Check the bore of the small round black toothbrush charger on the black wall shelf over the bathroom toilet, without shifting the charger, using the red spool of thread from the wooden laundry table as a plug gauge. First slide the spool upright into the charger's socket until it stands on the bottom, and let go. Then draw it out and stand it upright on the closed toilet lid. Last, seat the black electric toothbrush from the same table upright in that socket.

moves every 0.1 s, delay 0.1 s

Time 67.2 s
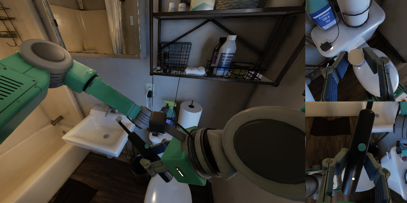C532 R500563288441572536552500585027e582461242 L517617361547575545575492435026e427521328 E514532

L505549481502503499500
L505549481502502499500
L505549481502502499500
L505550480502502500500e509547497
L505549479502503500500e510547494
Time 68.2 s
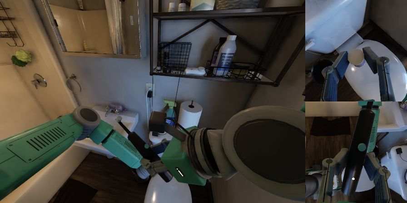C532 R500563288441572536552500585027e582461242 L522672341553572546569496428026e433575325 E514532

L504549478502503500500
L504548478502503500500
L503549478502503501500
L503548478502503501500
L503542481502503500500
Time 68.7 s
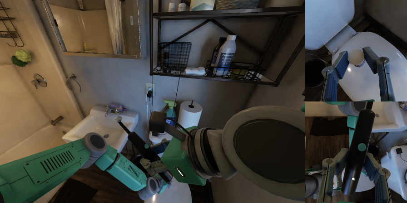C532 R500563288441572536552500585027e582461242 L524700329555570546565499424026e439598312 E514532

L503533486501502500500
L502522491
L501510496500501500500
L499502499
hold
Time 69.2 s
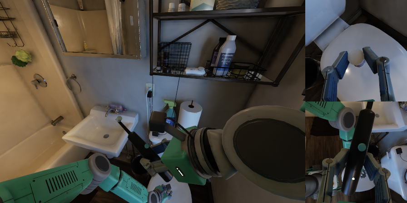C532 R500563289441572536552500585027e582461243 L526716323556569545562500422026e444611300 E514532

hold
hold
hold
L500499501
hold
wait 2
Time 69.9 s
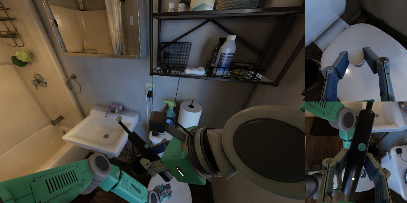C532 R500563289441572536552500585027e582461243 L525716324556569545562500422026e444610300 E514532

R500500499 L500500499
R500504499e501506502 L500504499e503504501
R500511498e501513501 L500510499e503510501
R500517498e501519501 L500517499e502518500
R500522499e501523504 L500522500e502523497
R500525499e500524507 L500525500e502525495
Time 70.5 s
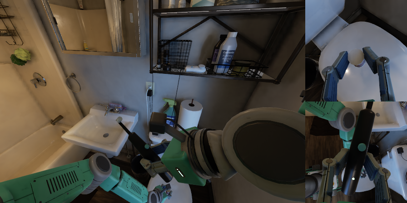C532 R500563289441572536552500585027e582461243 L526716324556569545562500422026e445610300 E514532

R500522499e500522505 L500522500e502522497
R500520499e501521502 L500519499e501520499
R500519498e501521501 L499519499e500520500
R499519498e501521502 L499519499e500521500
R499517499e501520500 L499518499e500520501
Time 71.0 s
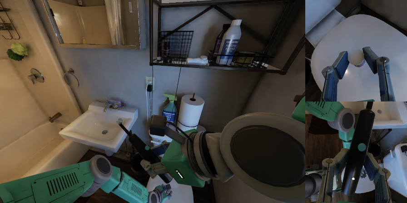C532 R500565289441572536552500585027e581462245 L526718324556569545562500422026e446611299 E514532

R500518499e501521500 L500518499e500520501
R500520499e502522501 L500519500e501521500
R500520499e502522502 L500520499e501521500
R500520499e501522502 L500520499e501521499
R500518498e501521500 L500519499e500520500
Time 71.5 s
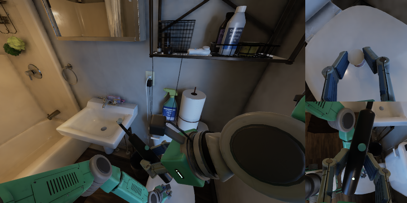C532 R500565289441572536552500585027e581462245 L526718324556569545562500422026e445611299 E514532

R500517498e501520499 L500517499e500519501
R500514499e502519496 L500514500e498517504
R500508499e502514496 L500508500e498511505
Le499504503
hold
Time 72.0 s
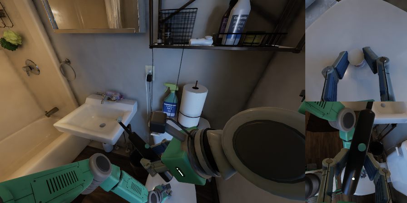C532 R500563289441572536552500585027e582461243 L525716323556569545562500422026e445610301 E514532

hold
hold
hold
L500500499
L500502499
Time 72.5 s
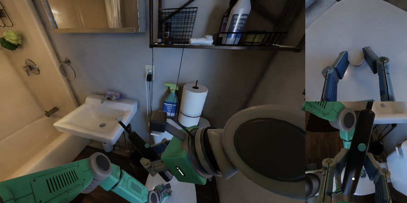C532 R500563289441572536552500585027e582461243 L526716324556569545562500422026e445610301 E514532

L500504499
L500504500
L499504500
L499505499
L499505499
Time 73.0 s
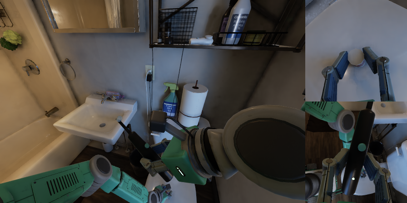C532 R500563289441572536552500585027e582461243 L526718324556569545562500422026e446611299 E514532

L500499499
hold
L500499500
hold
hold
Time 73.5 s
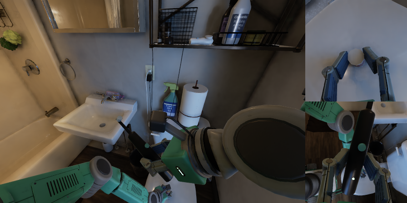C532 R500563289441572536552500585027e582461243 L526718324556569545562500422026e446612298 E514532

hold
L500499500500500500540
L500499500500500500540
L500499500500500500540
L500499499500500500540
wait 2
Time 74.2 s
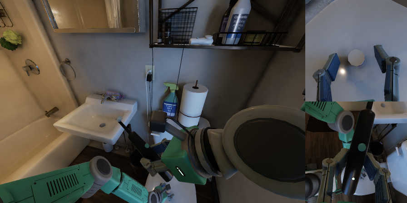C532 R500563289441572536552500585027e582461243 L526719324556569544562500422067e446612298 E514532

hold
R501494506502501501500 L495492497
R503486517505502503500 L490483492
R505478528507503505500 L485477489
R507473537510504506500 L484473487
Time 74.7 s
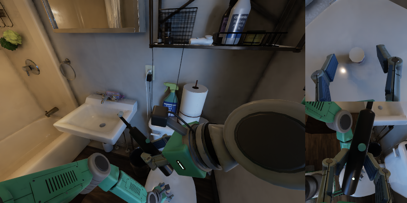C532 R500560292440569540554498584027e584461243 L524715322556570545562500422069e443610302 E514532

R507469542512505507500 L481469485500500501500
R508468543512506508500 L478465482499500502500
R508467543513507509500 L475461480498500502500
R509467543513507509500e513509510 L474458479498500502500
R509467542513508509500e509508510 L473457479498500503500
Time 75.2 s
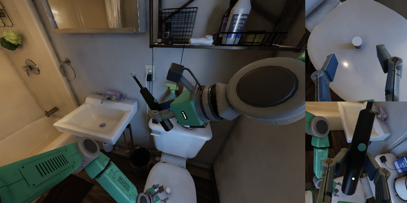C532 R504544315436550558562490578027e594465246 L512698313555572543562500422069e429598313 E514532

R509466541514509509500 L473456478498500503500
R510466541514510509500 L474458479499500502500
R511466541513511509500 L475460480499500502500
R511465540512512509500 L480468484499500502500e486480508
R511465540512512509500 L486476488499501502500
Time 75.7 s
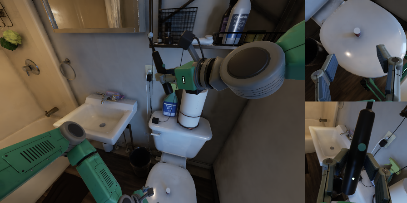C532 R509527339441524577576485563027e598469251 L498675302551575541562500422069e415585320 E514532

R512464539512512509500e490505513 L492486493
R513463539511512509500e488504513
R514462538510512508500e486504512
R514462538509512508500e484504512 L501499498
R515462537507512508500
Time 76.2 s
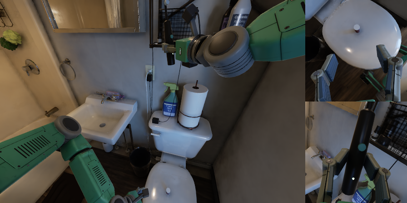C532 R516507361458498591590488541027e592471257 L494669299550577540562501421069e413580321 E514532

R515461537507512508500
R513464537506512507500
R511469536505512507500
R507477534504508505500e475511518
R503485532502504502500
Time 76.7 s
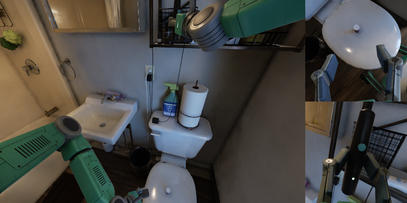C532 R523488383480483597598497519027e582474264 L494668298550577540562501421069e413580321 E514532

R499492531
R497497530
R495500531
R495500531
R495500527
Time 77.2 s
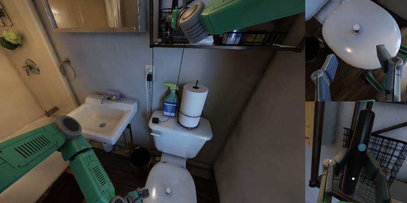C532 R522484401485481597599499516027e572483274 L494668298550577540562501421069e413580321 E514532

R496500522
R497500513
hold
hold
hold
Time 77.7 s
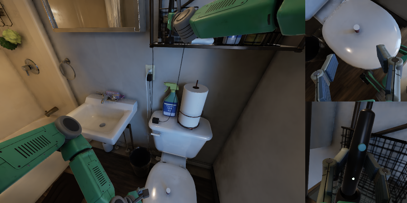C532 R521485412484481597599499516027e565493281 L494668298550577540562500421069e413580321 E514532

hold
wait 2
R502500497
R503500497 L501500499
hold
hold
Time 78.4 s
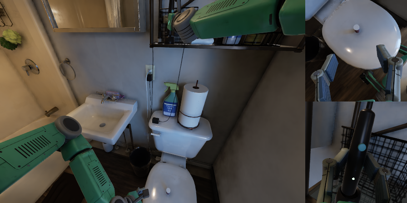C532 R521485412484481597599499516027e566492281 L494669298550577540562501421069e413581321 E514532

hold
R501500500499500500500
R502502502498500500500
R503503504498500500500
R503502504498500500500
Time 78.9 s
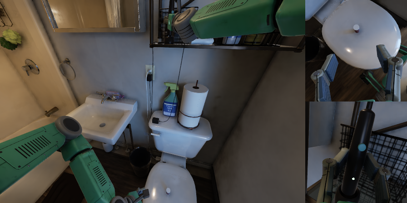C532 R521486413484483597599499516027e565493282 L495669298550577540562501421069e413581321 E514532

R502501501
hold
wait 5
R502498497
hold
hold
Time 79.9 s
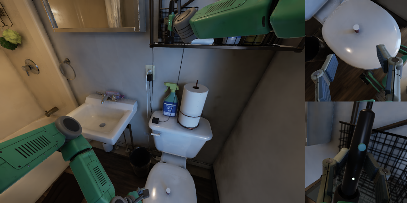C532 R521487414484485598599499516027e564494282 L495669298550577540562501421069e413581321 E514532

R502499498
hold
R502500498
R501502498
R501503498
R501504498501500501500
R501504498
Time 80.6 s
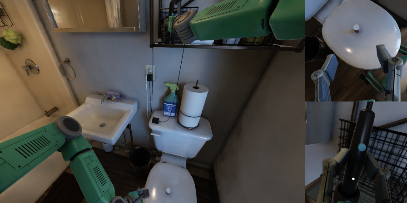C532 R522488414484485598599499516027e564495283 L495669298550577540562501421069e413581321 E514532

R502504498
R502503497
R501503497
R500504498
R501504498
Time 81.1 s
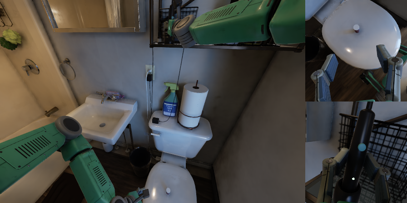C532 R522491414484484597599500516027e566496284 L494669298550577540562501421069e413581321 E514532

R501504498
R502504498
R501505497
R501499498
hold
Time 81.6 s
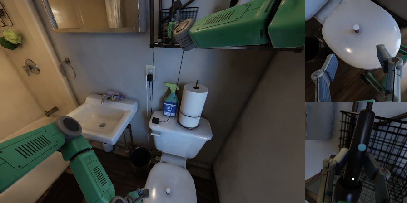C532 R522492414484483597599500516027e567497285 L495669298550577540562501421069e413581321 E514532

hold
hold
hold
hold
R501499498500500500533
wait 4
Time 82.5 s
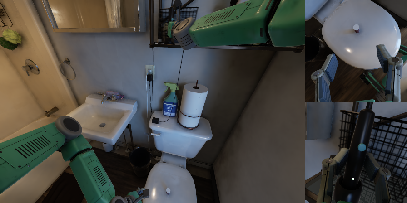C532 R522492415484484597599500516034e566496284 L495669298550577540562501421069e413581321 E514532

hold
R502498496
R503499488
R505499477
R507498466
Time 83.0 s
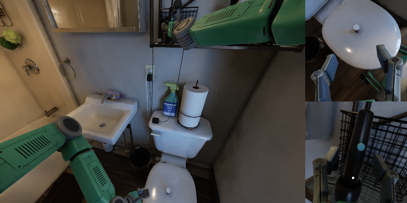C532 R522493413484484597599500516060e568495283 L495669298550577540562500421069e413581321 E514532

R507497459
R507498456
R507499456e519476476
R508499458e516478476
R507498460e515481477
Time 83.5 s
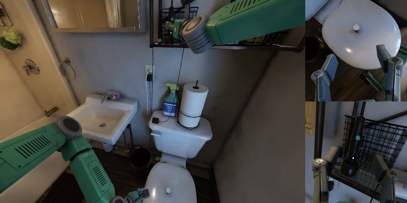C532 R525493392484484597599500516060e581480271 L494669298550577540562500421069e413581321 E514532

R506499467
R505499475
R503499486
hold
hold
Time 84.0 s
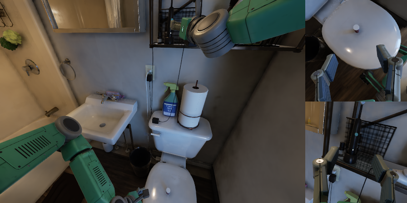C532 R528493378484484597599500516060e587473262 L494669298550577540562501421069e413581321 E514532

hold
hold
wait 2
R500499499
hold
hold
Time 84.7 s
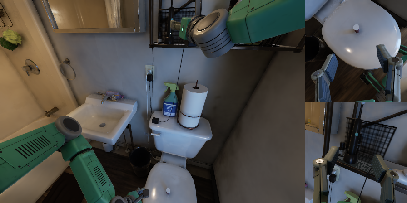C532 R527493378484484597599500516060e587473262 L494669298550577540562501421069e413581321 E514532

hold
hold
hold
hold
hold
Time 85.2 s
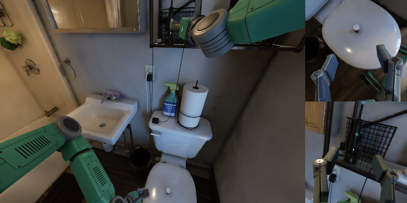C532 R527493378484484597599500516060e586473262 L494669298550577540562501421069e413581321 E514532

hold
hold
hold
hold
hold
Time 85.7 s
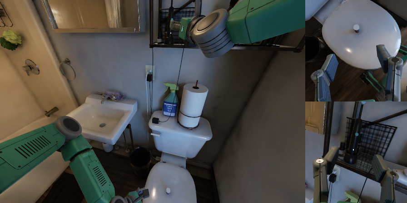C532 R527493378484484597599500516060e586473262 L494669298550577540562501421069e413581321 E514532

done
